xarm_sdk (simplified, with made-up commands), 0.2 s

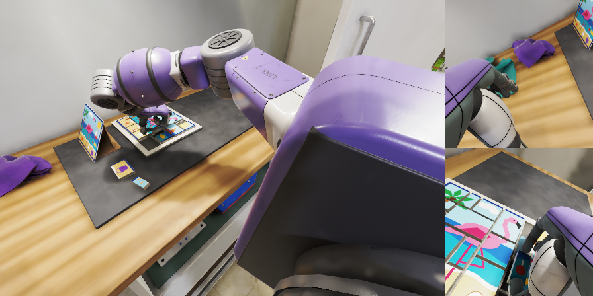R 610 -430 42, 18 -8 -98, -26 -96 3, 24, tips 16 20 106, 17 74 107, 7 45 64, -10 42 58. L 484 -31 206, 0 0 -100, -100 0 0, 96, tips 15 12 123, 21 -106 124, 4 -106 125, -13 -107 122. Base. Head -61 40. Camera 158 -74 404, 38 -67 -64, -87 -49 0
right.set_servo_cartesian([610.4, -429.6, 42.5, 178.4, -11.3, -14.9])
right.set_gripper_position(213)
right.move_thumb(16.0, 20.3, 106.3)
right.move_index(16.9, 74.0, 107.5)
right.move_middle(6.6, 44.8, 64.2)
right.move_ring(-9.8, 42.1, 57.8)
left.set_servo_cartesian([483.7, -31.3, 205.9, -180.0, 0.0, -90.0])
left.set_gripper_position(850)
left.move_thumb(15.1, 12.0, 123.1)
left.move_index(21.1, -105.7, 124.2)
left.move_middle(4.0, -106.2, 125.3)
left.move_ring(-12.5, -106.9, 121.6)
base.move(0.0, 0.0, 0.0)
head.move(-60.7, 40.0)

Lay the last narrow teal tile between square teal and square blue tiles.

right.set_servo_cartesian([610.8, -429.3, 39.1, 178.5, -11.3, -14.8])
right.set_gripper_position(76)
right.move_thumb(15.9, 24.2, 105.2)
right.move_index(16.9, 70.3, 106.3)
right.move_middle(6.6, 44.7, 64.7)
right.move_ring(-9.7, 41.8, 57.9)
left.set_servo_cartesian([483.8, -31.4, 205.8, -180.0, 0.0, -90.0])
